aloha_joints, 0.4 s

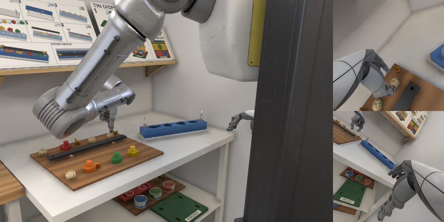R joints -34 13 -29 133 -4 -41 1, 357 -159 62, 31 12 -94, 88 33 34, 104, tips 9 -10 133, 25 112 135, 7 113 135, -11 113 131. L joints 13 41 -32 105 13 -64 48, 606 328 60, 2 0 -100, -100 -9 -2, 23, tips 14 -23 134, 17 -78 135, 7 -47 80, -11 -43 72. Torso joints 903. Base. Camera -485 400 415, 93 -27 -25, -28 -96 2
[0.223, 0.708, -0.555, 1.830, 0.233, -1.124, 0.846, 0.23, 0.014, -0.023, 0.134, 0.017, -0.078, 0.135, 0.007, -0.047, 0.080, -0.011, -0.043, 0.072, -0.591, 0.220, -0.503, 2.322, -0.066, -0.716, 0.015, 1.00, 0.009, -0.010, 0.133, 0.025, 0.112, 0.135, 0.007, 0.113, 0.135, -0.011, 0.113, 0.131, 0.903, 0.000, 0.000, 0.000]

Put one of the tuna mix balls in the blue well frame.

[0.209, 0.683, -0.568, 1.772, 0.201, -1.075, 0.842, 0.22, 0.014, -0.023, 0.134, 0.017, -0.079, 0.135, 0.007, -0.047, 0.081, -0.011, -0.043, 0.072, -0.591, 0.220, -0.503, 2.322, -0.066, -0.716, 0.015, 1.00, 0.009, -0.010, 0.133, 0.025, 0.112, 0.135, 0.007, 0.113, 0.135, -0.011, 0.113, 0.131, 0.903, 0.000, 0.000, 0.000]
